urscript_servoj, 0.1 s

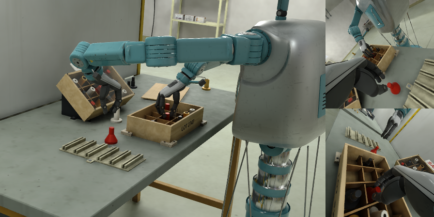R joints 77 -3 -94 89 45 -59 46, 401 177 64, -1 1 -100, 57 82 0, 15, tips 15 32 125, 25 62 126, 7 62 125. L joints 97 68 -103 62 132 -90 -110, 439 470 132, 0 0 -100, 17 99 0, 15, tips 15 -31 125, 23 -62 125, 7 -62 125. Torso joints 310. Base. Camera -604 1565 628, 57 -76 -30, -78 -61 8
servoj([1.3365, -0.0466, -1.6319, 1.5593, 0.7800, -1.0275, 0.7949]) # right
rq_move(216) # right
set_thumb([0.015, 0.032, 0.125]) # right
set_index([0.025, 0.062, 0.126]) # right
set_middle([0.007, 0.062, 0.125]) # right
servoj([1.6875, 1.1844, -1.7965, 1.0746, 2.2964, -1.5781, -1.9261]) # left
rq_move(214) # left
set_thumb([0.015, -0.031, 0.125]) # left
set_index([0.023, -0.062, 0.125]) # left
set_middle([0.007, -0.062, 0.125]) # left
set_torso([0.310])
set_base([0.000, 0.000, 0.0000])

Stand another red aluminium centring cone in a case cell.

rq_move(197) # right
set_thumb([0.015, 0.028, 0.125]) # right
set_index([0.025, 0.065, 0.126]) # right
set_middle([0.007, 0.065, 0.125]) # right
rq_move(213) # left
set_base([0.000, 0.000, 0.0001])
